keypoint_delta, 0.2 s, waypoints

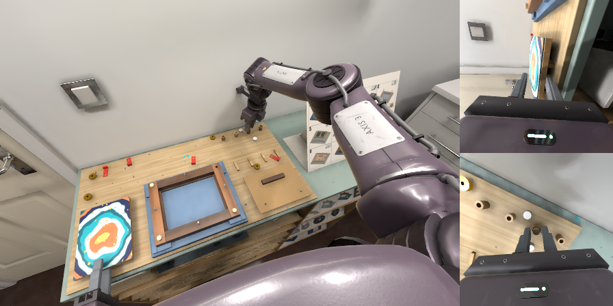R 86 587 614, -11 99 9, 64 0 77, 22. L -340 594 80, -35 16 92, 5 99 -15, 36. Base. Camera 637, 0 78 62, 100 0 0

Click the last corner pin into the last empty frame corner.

R500500500513499517485499483 L496498509499464505503534494 B500500500
